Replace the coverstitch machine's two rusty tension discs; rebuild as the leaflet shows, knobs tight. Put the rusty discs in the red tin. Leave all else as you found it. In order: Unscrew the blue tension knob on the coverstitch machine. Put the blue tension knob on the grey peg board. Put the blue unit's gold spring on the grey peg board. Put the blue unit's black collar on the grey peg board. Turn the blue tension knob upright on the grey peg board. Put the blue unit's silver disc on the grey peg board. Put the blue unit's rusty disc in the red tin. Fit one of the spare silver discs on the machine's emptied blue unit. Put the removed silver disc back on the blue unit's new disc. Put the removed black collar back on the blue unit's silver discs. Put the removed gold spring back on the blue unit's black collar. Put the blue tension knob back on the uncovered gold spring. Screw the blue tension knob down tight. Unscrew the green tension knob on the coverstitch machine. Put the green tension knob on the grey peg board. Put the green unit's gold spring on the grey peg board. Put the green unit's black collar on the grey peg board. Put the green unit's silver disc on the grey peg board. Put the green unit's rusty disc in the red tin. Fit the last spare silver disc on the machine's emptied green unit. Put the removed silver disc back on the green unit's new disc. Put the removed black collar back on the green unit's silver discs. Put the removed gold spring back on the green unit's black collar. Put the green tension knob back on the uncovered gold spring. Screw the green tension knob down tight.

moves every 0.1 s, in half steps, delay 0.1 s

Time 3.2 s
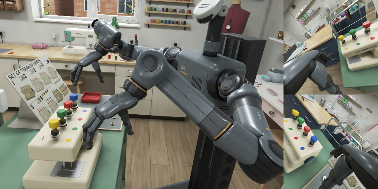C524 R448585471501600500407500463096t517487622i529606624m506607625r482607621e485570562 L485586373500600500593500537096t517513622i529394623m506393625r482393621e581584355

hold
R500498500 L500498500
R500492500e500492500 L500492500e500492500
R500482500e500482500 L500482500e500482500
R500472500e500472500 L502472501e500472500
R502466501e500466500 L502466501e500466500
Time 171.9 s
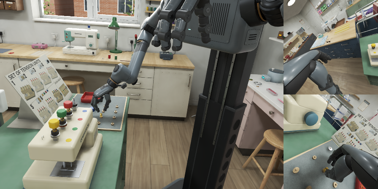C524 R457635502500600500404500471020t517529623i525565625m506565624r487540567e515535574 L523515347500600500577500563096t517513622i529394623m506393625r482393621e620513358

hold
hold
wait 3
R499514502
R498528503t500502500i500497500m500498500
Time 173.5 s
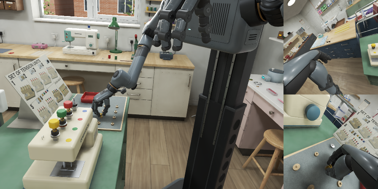C524 R456641503500600500404500471008t517535624i525558625m506560625r487540567e517540571 L523515347500600500577500563096t517513622i529394623m506393625r482393621e620513358

Rt500499500i500499500m500495500
Rt500501499i500498499m500499499
Rt501506499i500496499m500499499r500500499
Rt501508498r500500497
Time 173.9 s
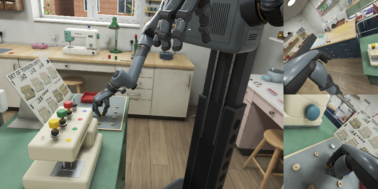C524 R456641502500600500404500471005t517535624i524556625m506557624r487540567e517540571 L523515347500600500577500563096t517513622i529394623m506393625r482393621e620513358

hold
Rr500500497
Ri500496498m500498499r500500497
hold
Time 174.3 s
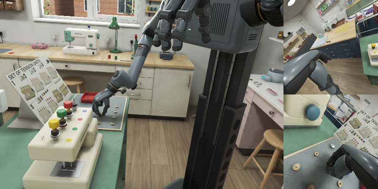C524 R456641502500600500404500471004t517536624i524557625m506557625r487540563e517540571 L523515347500600500577500563096t517513622i529394623m506393625r482393621e620513358

Rr500501498
R500494500r500501498
R502482501i500495499
R500468500e485472514
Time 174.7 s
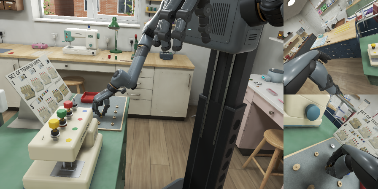C524 R456640503500600500404500471004t517536624i524557625m506557625r487541561e517538572 L523515347500600500577500563096t517513622i529394623m506393625r482393621e620513358

R500460500r500501499
R500444497t500506498
R499422494
R492408480t501507498r500500499
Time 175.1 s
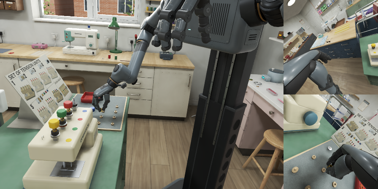C524 R456630502500600499404500471004t516536624i524556625m506557625r487542559e513529577 L523515347500600500577500563096t517513622i529394623m506393625r482393621e620513358

R485408455e456448501
R479412436
R474416426r500500499
R472420425
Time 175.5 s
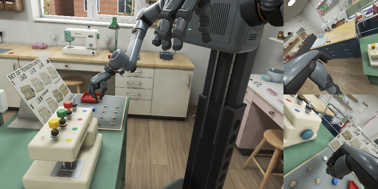C524 R453610493500600500404500471004t516536623i524556625m506557625r487542559e504522575 L523515348500600500577500563096t517513622i529394623m506393625r482393621e620513358

R473420423
R473418423
R473418423
R474422418e451512448
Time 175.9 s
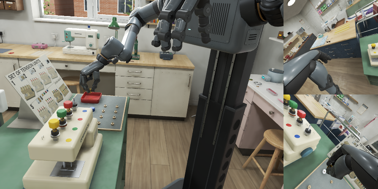C524 R447593476500600500404500471004t516536623i524556625m506557625r487542558e494523567 L523515348500600500577500563096t517513622i529394623m506393625r482393621e620513358

R476428415
R481440409
R490460398
R498482394
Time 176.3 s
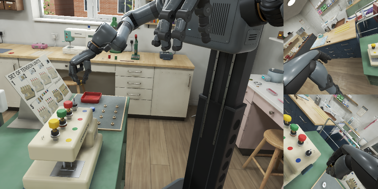C524 R442579457500600500404500471004t516536623i524556625m506557625r487542558e484530551 L523515347500600500577500563096t517513622i529394623m506393625r482393621e620513358

R504502400
R504518425
R503528461
R502526487
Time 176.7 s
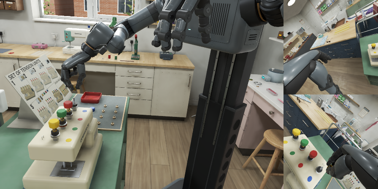C524 R442581438500600501404500471004t516536623i524556625m506557625r487542558e481537535 L523515347500600500577500563096t517513622i529394623m506393625r482393621e620513358

R500514500 L499498504
hold
hold
R501500498
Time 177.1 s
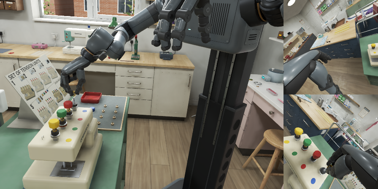C524 R442583438500600500404500471004t516536623i524556625m506557625r487542558e482538535 L523515348500600500577500563096t517513622i529394623m506393625r482393621e620513358

hold
hold
hold
R499506502
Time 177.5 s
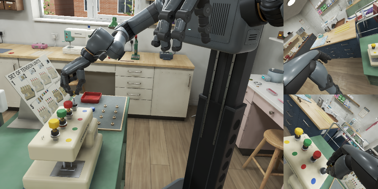C524 R443583438500600500404500471004t516536623i524556625m506557625r487542558e482538535 L523515347500600500577500563096t517513622i529394623m506393625r482393621e620513358

R497514500
R498516499
R498514499e499498502 L501500498
R500508500
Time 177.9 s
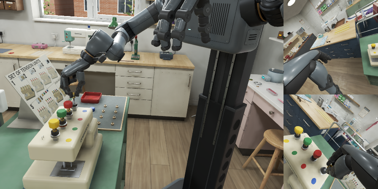C524 R442586438500600500404500471004t516536623i524556625m506557625r487542558e482538535 L523515347500600500577500563096t517513622i529394623m506393625r482393621e620513358

hold
hold
R500512500
R500522500
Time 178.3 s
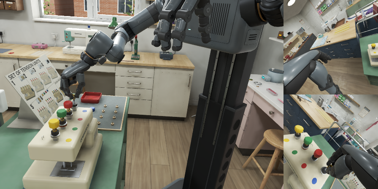C524 R442587438500600500404500471004t516536623i524556625m506557625r487542558e482538535 L523515347500600500577500563096t517513622i529394623m506393625r482393621e620513358

R500524500
R500520500t501505499i500496499
Rt500502500i500499500m500499500
R502504501t500499500i500501500m500501500
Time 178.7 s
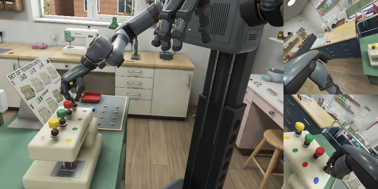C524 R442592438500600500404500471004t516536624i524556625m506557625r487542558e483540535 L523515347500600500577500563096t517513622i529394623m506393625r482393621e620513358

Rt500499500i500502500m500502500
R500502500t500498500i500502500m500502500
Rt500498500i500503500m500503500
Rt500495500i501507500m500506500r500500501
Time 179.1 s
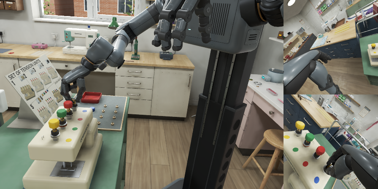C524 R442592438500600500404500471009t516534624i525559625m506560625r487542558e483540535 L523515347500600500577500563096t517513622i529394623m506393625r482393621e620513358

Rt500494500i501508500m500507500r500499505
Ri501506499m500505500r500498506
Rt501497500r500499506
Rr500499504
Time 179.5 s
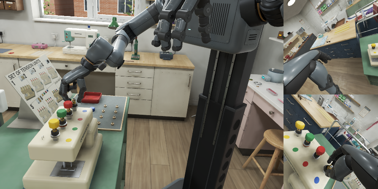C524 R442592438500600500404500471021t516528624i525566625m506566625r487540563e483540535 L523515347500600500577500563096t517513622i529394623m506393625r482393621e620513358

hold
Rr500500502
hold
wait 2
R499484502
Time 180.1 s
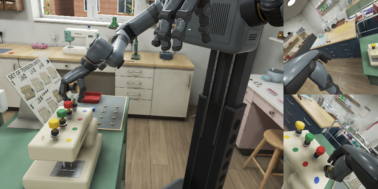C524 R442592438500600500404500471022t517528624i525567624m506566625r487540567e483540535 L523515347500600500577500563096t517513622i529394623m506393625r482393621e620513358

R500464503
R501440506
R501428516t500497500i500502500m500503500
R498448552t500492500i501507500m500507500e498464552
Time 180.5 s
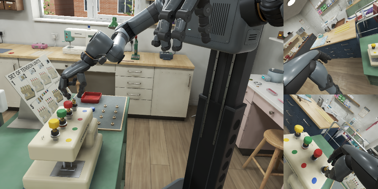C524 R442583438500600500404500471022t517527624i525567624m506566625r487540567e481536537 L523515347500600500577500563096t517513622i529394623m506393625r482393621e620513358

R496480590m500507500e513456587
R495506611
R496522614 L498498506
R497540605
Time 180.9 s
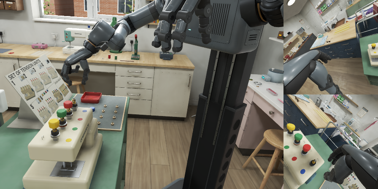C524 R441579457500600500404500471037t517520624i526573624m506573625r487540567e487527557 L523515347500600500577500563096t517513622i529394623m506393625r482393621e620513358

R498554594 L501500498
R497564588
R497566588e536466547
R499568589e533470540
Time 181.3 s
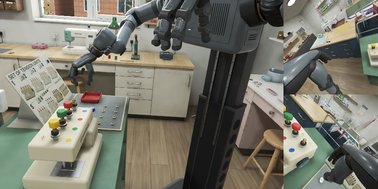C524 R441591478500600500404500471037t517520624i526574624m506574625r487540567e495519570 L523515347500600500578500563096t517513622i529394623m506393625r482393621e620513358

R498568591
R498570591
R499568589
R499568589
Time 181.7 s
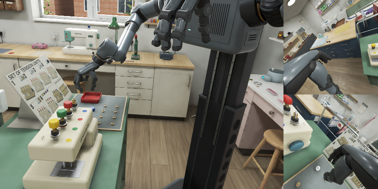C524 R440606497500600500404500471037t517520624i526574624m506574625r487540567e503516576 L523515348500600500577500563096t517513622i529394623m506393625r482393621e620513358

R498568587
R500570580
R500572570
R498572548
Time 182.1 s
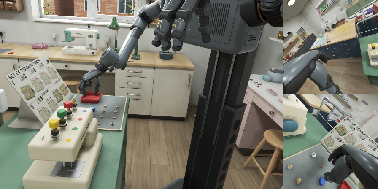C524 R440621515500600500404500471037t517520624i526574624m506574625r487540567e511522579 L523515347500600500577500563096t517513622i529394623m506393625r482393621e620513358

R501568527e518550485
R500556510
R500542503
R500524500
